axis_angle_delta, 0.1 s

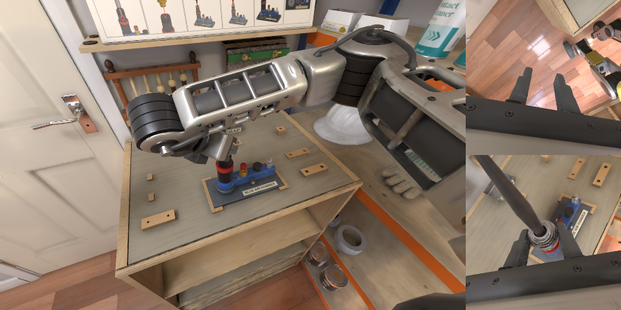R 439 -72 189, 51 -49 -71, -69 -72 -1, 42. L 311 309 239, 0 0 -100, -71 -70 0, 35. Base. Head -13 44. Camera 120 -19 470, 70 -16 -69, -23 -97 0

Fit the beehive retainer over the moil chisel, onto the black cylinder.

right position: 0.0 0.1 0.0; rotation: 0.96 -0.27 0.12 0.5; gripper: 5.4
left position: 0.0 0.1 0.0
base: 0.0 0.0 0.0
